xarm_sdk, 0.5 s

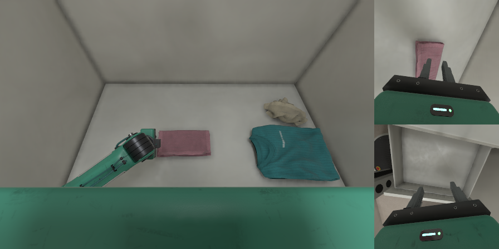R 63 -462 914, 8 0 -100, 34 -94 3, 70. L 438 144 1011, 53 1 -85, 85 0 53, 28. Base. Head 0 57. Camera 122 -2 1638, 54 0 -84, 0 -100 0
right.set_servo_cartesian([63.0, -462.3, 914.1, 178.3, -4.3, 19.9])
right.set_gripper_position(540)
left.set_servo_cartesian([437.6, 144.4, 1010.6, 148.3, -0.2, 90.3])
left.set_gripper_position(219)
base.move(0.0, 0.0, 0.0)
head.move(-0.1, 57.3)

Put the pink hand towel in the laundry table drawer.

right.set_servo_cartesian([95.2, -436.1, 923.3, 178.5, -3.8, 17.9])
right.set_gripper_position(516)
left.set_servo_cartesian([437.2, 144.3, 1010.8, 148.3, -0.2, 90.3])
head.move(-0.2, 57.3)
